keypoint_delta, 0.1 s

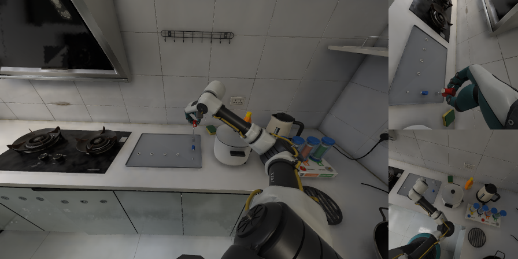R 12 374 594, 16 94 30, -89 1 46, 14, tips 15 32 124, 24 60 126, 6 62 125, -10 42 56, -22 42 51. Base. Head -45 34. Camera 1465, 1 58 81, 100 -2 0

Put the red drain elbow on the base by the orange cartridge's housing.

R499500501487500506512500493t500516495i498489496m500492496r500501500l501499501 B496492473 E500500
